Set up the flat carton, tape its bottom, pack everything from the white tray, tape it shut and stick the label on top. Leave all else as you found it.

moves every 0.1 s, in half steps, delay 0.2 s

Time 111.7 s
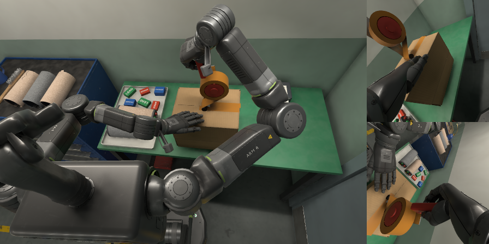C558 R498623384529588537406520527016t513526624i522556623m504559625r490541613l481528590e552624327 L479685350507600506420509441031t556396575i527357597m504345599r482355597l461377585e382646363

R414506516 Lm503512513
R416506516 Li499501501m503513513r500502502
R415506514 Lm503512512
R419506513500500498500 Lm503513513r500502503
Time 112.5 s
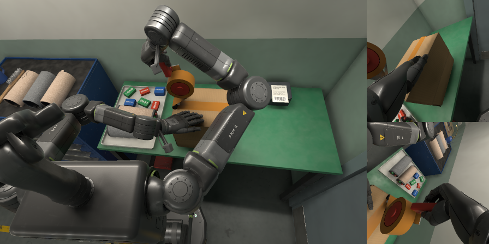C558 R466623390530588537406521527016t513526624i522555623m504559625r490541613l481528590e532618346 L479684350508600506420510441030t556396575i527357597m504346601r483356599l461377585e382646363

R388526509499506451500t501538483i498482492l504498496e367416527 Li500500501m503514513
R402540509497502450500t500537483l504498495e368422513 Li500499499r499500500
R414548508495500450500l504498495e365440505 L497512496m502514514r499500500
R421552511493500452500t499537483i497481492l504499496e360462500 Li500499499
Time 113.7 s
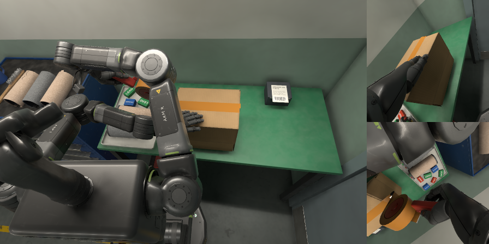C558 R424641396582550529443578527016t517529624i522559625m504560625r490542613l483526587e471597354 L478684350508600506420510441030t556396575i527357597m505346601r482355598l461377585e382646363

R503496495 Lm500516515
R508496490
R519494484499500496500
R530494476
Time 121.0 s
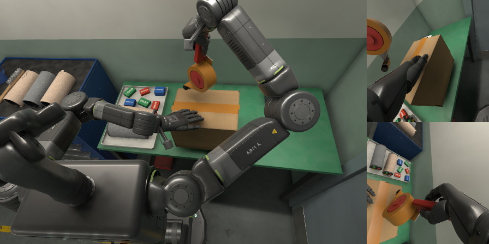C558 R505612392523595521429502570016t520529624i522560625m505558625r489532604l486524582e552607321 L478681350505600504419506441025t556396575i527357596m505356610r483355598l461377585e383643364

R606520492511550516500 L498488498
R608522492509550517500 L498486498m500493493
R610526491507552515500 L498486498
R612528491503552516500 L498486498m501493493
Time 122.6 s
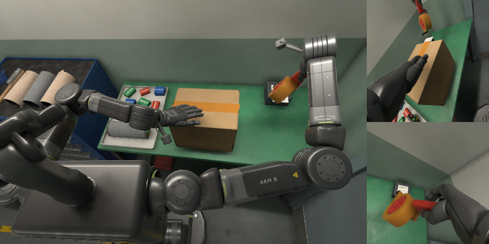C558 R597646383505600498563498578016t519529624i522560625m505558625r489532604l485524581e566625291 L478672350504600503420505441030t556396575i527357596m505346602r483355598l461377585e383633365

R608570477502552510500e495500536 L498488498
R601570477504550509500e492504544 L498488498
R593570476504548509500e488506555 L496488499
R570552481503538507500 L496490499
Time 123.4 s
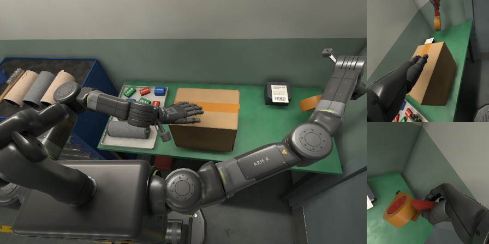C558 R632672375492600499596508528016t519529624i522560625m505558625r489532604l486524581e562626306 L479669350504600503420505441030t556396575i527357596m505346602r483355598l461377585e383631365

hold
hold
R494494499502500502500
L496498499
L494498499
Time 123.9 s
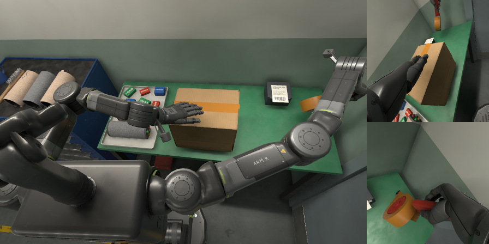C558 R632672375492600500596508528016t519529624i522560625m505558625r489532604l486524581e562626307 L478669350504600503420505441030t556396575i527357596m505346602r483355598l461377585e383631365

hold
hold
hold
R498504500503506504500t498518496i499495498m499498499r498523517l491524524
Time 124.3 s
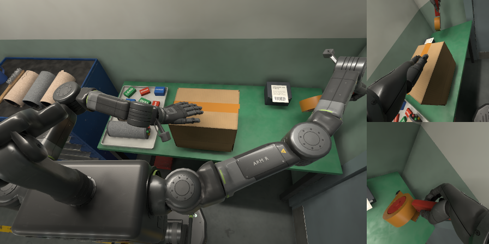C558 R632672375492600500596508527016t519529624i522560625m505558625r489532604l486524581e562626307 L478669350504600503420505441030t556396575i527357596m505346602r483355598l461377585e383631365

R498516502503512506500t499532489i498487496m499494498l487533528
R497538505503514506500t502543480i498481492m500490495l489529523
R498552500503514506500t504542480m501487495l494516507
R498556480t504541480i499478491m501486494r500501501l499504501
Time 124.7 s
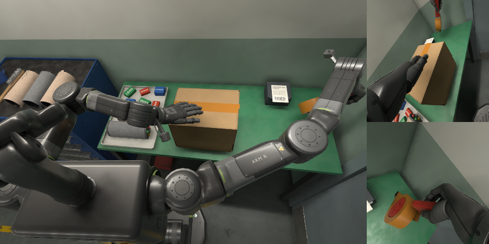C558 R632675376490599501597510523017t517530625i521562625m503561626r488552620l475548606e561627309 L478669350504600503420505441030t556396575i527357596m505346602r483355598l461377585e383631365

R497548454502502500500
R497542433501496496500
R496540425501494494500
R495548430499492494500
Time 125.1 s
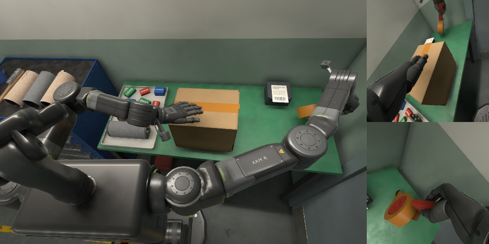C558 R632686372489599503598510519016t518531625i519562625m503560625r487555622l473557609e562631306 L478669351504600503420505441030t556396575i527357596m505346602r483355598l461377585e383631365

R496556438497492494500
R496564446497492494500
R497570454497494494500
R496574460499494496500
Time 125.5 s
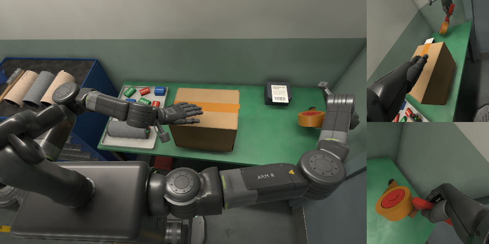C558 R632696358494600502597505524016t517531625i519562625m503560626r487555622l473557609e566631289 L478669350504600503420505441030t556396575i527357596m505346602r483355598l461377585e383631365

R495572464499494496500r501493497
R495572472497494496500
R496566480495496497500
R496556489t501541480i501477491r500497499
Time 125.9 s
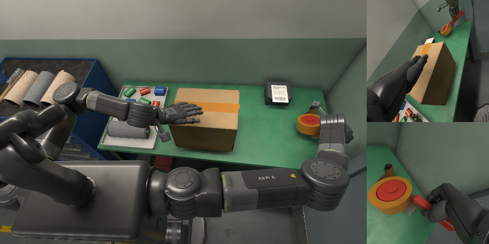C558 R632711350498600502596501528015t519530625i519562625m503559625r488554622l473557609e566631283 L478669350504600503420505441030t556396575i527357596m505346602r483355598l461377585e383631365

R497548493498498498500
R497542494
R495538495t498542480m501490495r501500500
R495528497
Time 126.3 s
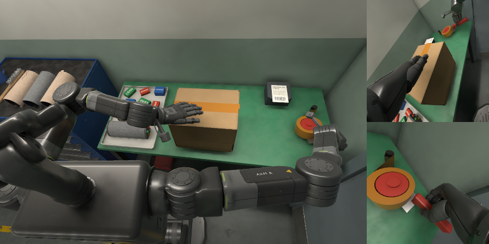C558 R632723348500600501596500530015t522530625i522562626m504557625r487553621l473557609e566634286 L478669350504600503420505441030t556396575i527357596m505346602r483355598l461377585e383631365

R493518497498498500500
Rt496541480i498476490r500498499
hold
hold
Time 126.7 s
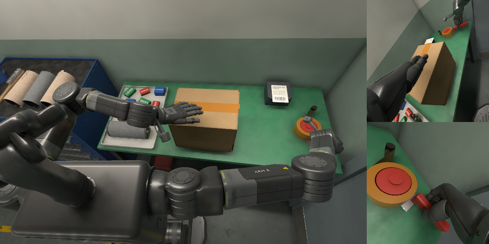C558 R632729347500600501595500530015t522531625i523563626m504558625r488554622l473557609e566637289 L478669350504600503420505441030t556396575i527357596m505346602r483355598l461377585e383631365

hold
R496494501t496522493i495487496m500494498r500497499
R496492501t500501500i499501500m500499500r500499500
Rt501500500i499502500m500501500r500500499l500501500
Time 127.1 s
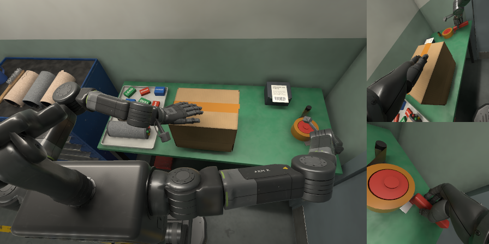C558 R632729347500600500595500530015t522530625i528562626m504558625r488556622l473557609e566637289 L478669350504600503420505441030t556396575i527357596m505346602r483355598l461377585e383631365

R498490498t501500499i501502500m500501499r501501500l500502500
R498478498t500500499i501502500m500502499r500502500l500503500
R498458498t500499499i501503500m500503500r500503500l500504500
R498430498t497494499i498508499m500508500r500508499l499511500
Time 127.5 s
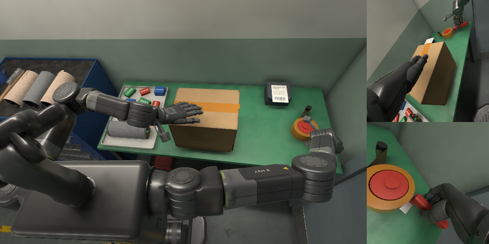C558 R632728347500600500595500530020t523528625i527565626m504560625r488557622l473558609e566637289 L478669350504600503420505441030t556396575i527357596m505346602r483355598l461377585e383631365

R496410499t494490499i497511499m500513500r500513499l500512501
R495416497m500512500l500512501
R498440498t496495500i496504500r500511500l500510500
R498470498t498499500r500507500
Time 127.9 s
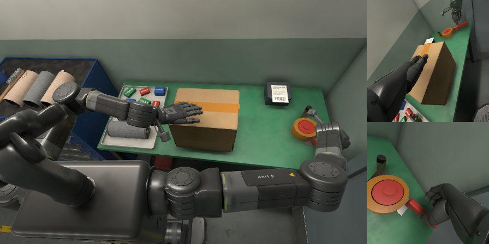C558 R632714347500600500595500530036t519521624i525574625m504570625r488567621l472569610e566632283 L478669350504600503420505441030t556396575i527357596m505346602r483355598l461377585e383631365

R498488500t498500500
hold
hold
L496498499
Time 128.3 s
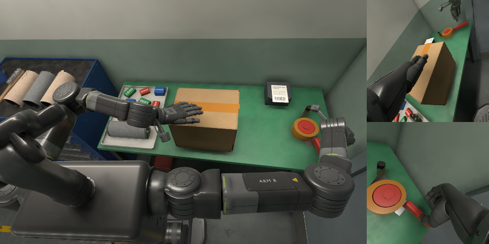C558 R632709347500600500595500530043t516518624i522576625m504575625r488575621l472577609e567630279 L478669350504600503420505441030t556396575i527357596m505346602r483355598l461377585e383631365

hold
Ri499500500
R496496501
hold
R496496501
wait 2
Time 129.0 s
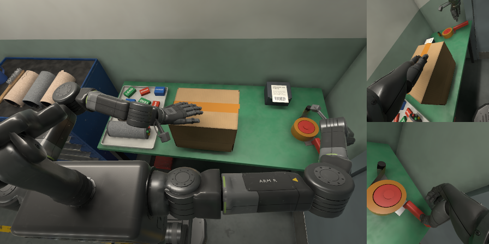C558 R632709347500600500595500530043t515518624i521576625m504575625r488575621l472577609e567630279 L478669350504600503420505441030t556396575i527357596m505346602r483355598l461377585e383631365

R486498501
R474498501
R451498501
R435496502
R425496502
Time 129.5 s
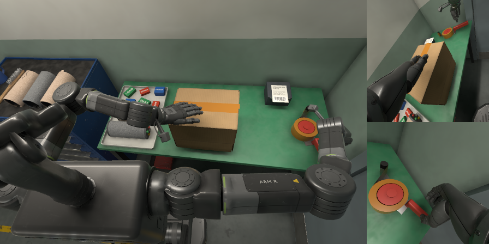C558 R629709347500600500595500530043t515518624i521576625m504575625r488575621l472577609e567629278 L478669350504600503420505441030t556396575i527357596m505346602r483355598l461377585e383631365

R427498502
R441498501
R460498502
R480498500
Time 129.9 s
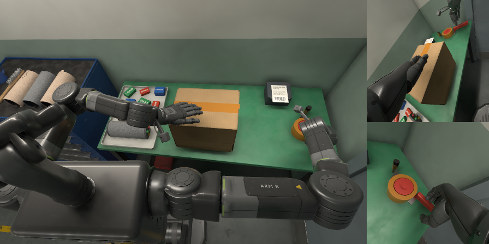C558 R615709348500600500595500530043t515518624i521576625m504575625r488575621l472577609e566626273 L478669350504600503420505441030t556396575i527357596m505346602r483355598l461377585e383631365

hold
R498498500
hold
hold
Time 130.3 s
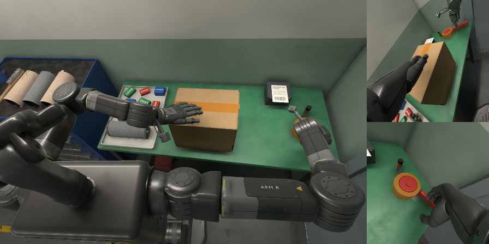C558 R612709348500600500595500530043t515518624i521576625m504575625r488575621l472577609e566626272 L478669350504600503420505441030t556396575i527357596m505346602r483355598l461377585e383631365

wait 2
Rt515508501i501511500m500505501r500501501
Rt540526494i502531496m500526503r499513502l499504500
Rt552547478i505555482m500549497r497537498l496513498
Rt538562461i505552476m501563482r496555485l491531489
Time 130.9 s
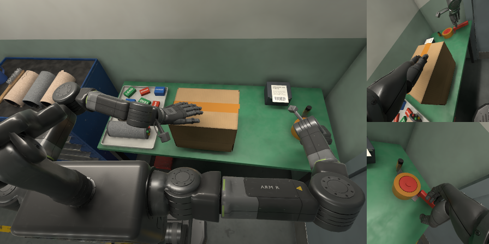C558 R612709348500600500595500530043t518519625i521578626m504576626r488576621l472577609e566626272 L478669350504600503420505441030t556396575i527357596m505346602r483355598l461377585e383631365

Rt503564454i504534478m501547479r496552477l490537480
Rt486544468i502515487m501528480r498528483l493530480
Rt485522483i501506494m500512489r499510492
Rt493506497i500503496m500507493r500506493l499506493
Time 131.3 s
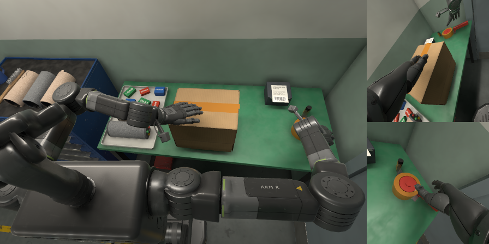C558 R612709348500600500595500530042t572582590i526637604m504640614r484630611l464606600e566626272 L478669350504600503420505441030t556396575i527357596m505346602r483355598l461377585e383631365

Rt497501500i500502497l499502497
R496496501t498500502i500501498
R495494507500498498500t498501500
R493492516500496498500t497501500
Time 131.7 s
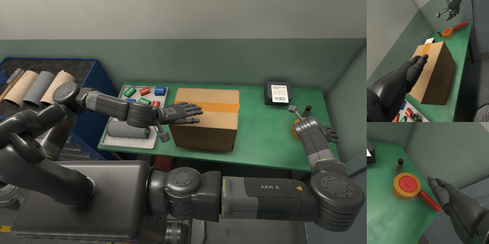C558 R612709348500600500595500530030t557603574i527643597m505653602r483643599l461622586e566626272 L478669350504600503420505441030t556396575i527357596m505346602r483355598l461377585e383631365

R490490524500494498500
R488486533502492498500t500500499
R483484540501490496500t502500500
R478482547501488496500
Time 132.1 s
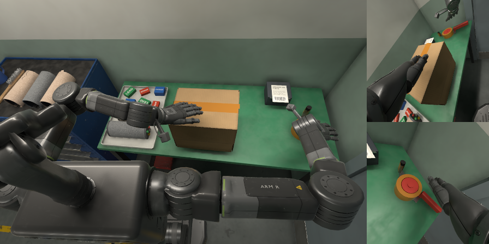C558 R611708351501600500595499533029t554604575i527644596m505653602r483644597l460622585e566626273 L478669350504600503420505441030t556396575i527357596m505346602r483355598l461377585e383631365

R473484552499488496500
R472482554501486496500
R466484557501486496500
R464484558501486496500
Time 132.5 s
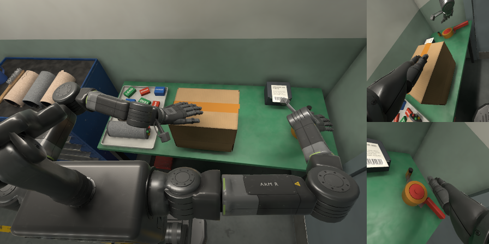C558 R608705359503600501592497539030t556604574i527644596m505653602r483644597l460623585e567628277 L478669350504600503420505441030t556396575i527357596m505346602r483355598l461377585e383631365

R460486558502486498500e498518533
R460488557502486498500
R461492550502488500500e495520529
R462494544504488499500e495548517 Le502500500
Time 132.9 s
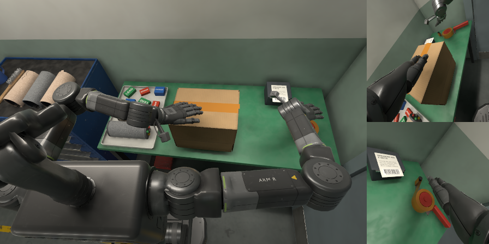C558 R601703371506600502587494548030t556604574i527644596m505653602r483644597l460623585e566631283 L478669350504600503420505441030t556396575i527357596m505346602r483355598l461377585e383631365

R464498537504490501500e493558507
R469500528e491566506
R472502524505496503500e489570504
R482506512503498506500e487566498
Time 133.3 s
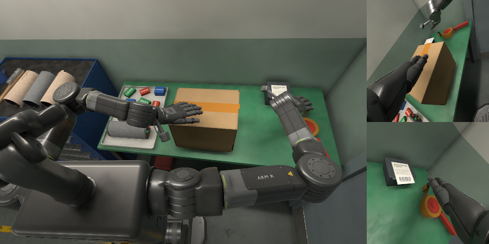C558 R595701380506600503583493555030t556604574i527644596m505653602r483644597l460623585e566636288 L478669350504600503420505441030t556396575i527357596m505346602r483355598l461377585e383631365

R494506499503502506500e488554492
R504504489503504504500e490548488
R510506478501508504500e488546480
R518508468500510502500e487544476
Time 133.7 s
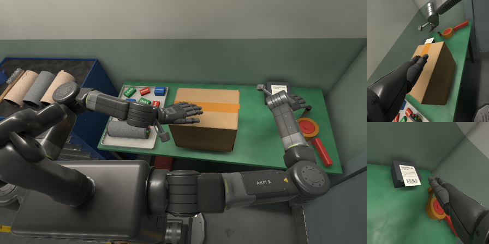C558 R591703383503600505583495556030t556604574i527644596m505653602r483644597l460623585e564648288 L478669350504600503420505441030t556396575i527357596m505346602r483355598l461377585e383631365

R525510459498510502500e485546474
R531510449498512502500e486542470
R534510443498514502500e486536468
R537508440498514502500e488530468
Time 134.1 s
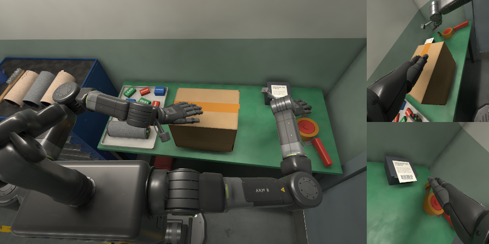C558 R594705378501600506586496551030t556604574i527644596m505653602r483644597l460623585e561657283 L478669350504600503420505441030t556396575i527357596m505346602r483355598l461377585e383631365

R537508436496514501500e488526468
R537508436496514501500e488522470
R535504436496514501500e488518470
R531504439496514499500e491514473
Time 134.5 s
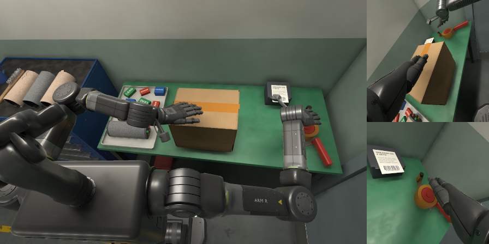C558 R602707366500600504590499543030t556604574i527644596m505653602r483644597l460623585e559664276 L478669350504600503420505441030t556396575i527357596m505346602r483355598l461377585e383631365

R526502446496512499500e492512477
R522500453496510499500
R517498462496508501500
R511500473498506500500
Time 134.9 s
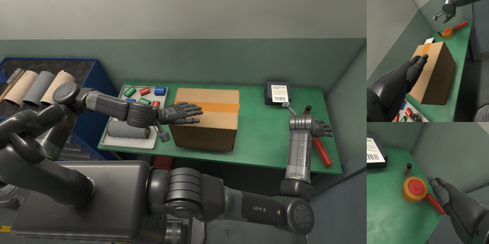C558 R609709354500600502594500534030t556604574i527644596m505653602r483644597l460623585e556667270 L478669350504600503420505441030t556396575i527357596m505346602r483355598l461377585e383631365

R505498485
R501498494
hold
hold
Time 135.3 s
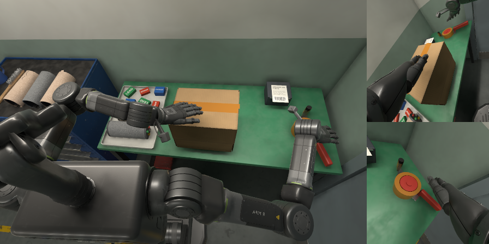C558 R612709348499600500595500530030t556604574i527644596m505653602r483644597l460623585e555668268 L478669350504600503420505441030t556396575i527357596m505346602r483355598l461377585e383631365

hold
hold
R500496502
hold
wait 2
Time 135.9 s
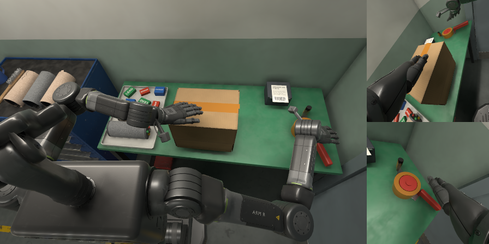C558 R612709348500600500595500530030t556604574i527644596m505653602r483644597l460623585e556667268 L478669350504600503420505441030t556396575i527357596m505346602r483355598l461377585e383631365

R488496500503498504500 L496500503499496494500
R476492503508498509500 L493502507496490489500
R456488506515494515500 L486504513494482479500
R441484509523492522500 L481506520490474469500
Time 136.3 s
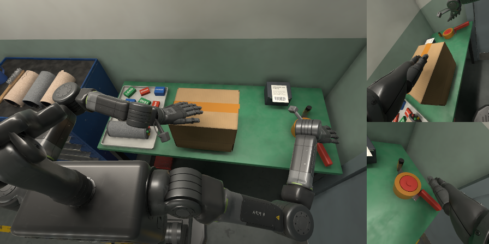C558 R611709348498600502595501531030t556604574i527644596m505653602r483644597l460623585e555668268 L478669350506600503421507439030t556396575i527357596m505346602r483355598l461377585e382631365

R430480509528490527500 L478508523489470461500
R429478510528488529500 L476508523488468459500
R427478510530488529500 L478508523488468459500
R427480510532488529500 L478508523486468460500
